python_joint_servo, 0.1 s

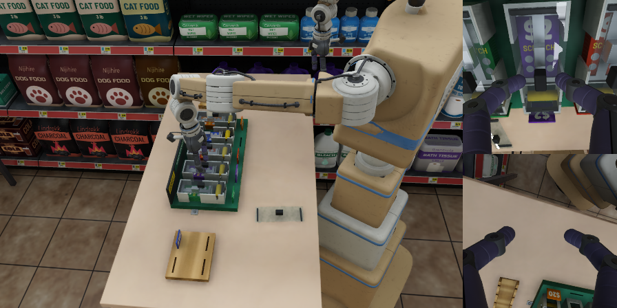R joints 102 25 -111 118 -71 2 47, 326 -189 177, 0 0 -100, -70 71 1, 54, tips 0 -36 146, 0 35 146. L joints 86 23 -120 49 -67 25 -121, 452 333 84, -14 -8 -99, 50 -87 0, 32, tips 0 25 146, 0 -23 147. Torso joints 637. Base. Camera -189 956 1051, 44 -53 -72, -80 -59 -6
right.servo_j([1.784, 0.431, -1.939, 2.055, -1.234, 0.042, 0.813])
right.gripper.move(0.054)
right.move_thumb(0.000, -0.036, 0.146)
right.move_index(0.000, 0.035, 0.146)
left.servo_j([1.499, 0.410, -2.098, 0.859, -1.169, 0.428, -2.104])
left.gripper.move(0.032)
left.move_thumb(0.000, 0.025, 0.146)
left.move_index(0.000, -0.023, 0.147)
torso.move(0.637)
base.move(0.000, 0.000, 0.000)

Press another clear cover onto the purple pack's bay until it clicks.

right.servo_j([1.784, 0.431, -1.939, 2.057, -1.234, 0.042, 0.815])
right.move_thumb(0.000, -0.035, 0.146)
right.move_index(0.000, 0.036, 0.146)
left.servo_j([1.537, 0.457, -2.080, 0.932, -1.197, 0.408, -2.097])
left.gripper.move(0.004)
left.move_thumb(0.000, 0.010, 0.142)
left.move_index(0.000, -0.003, 0.140)
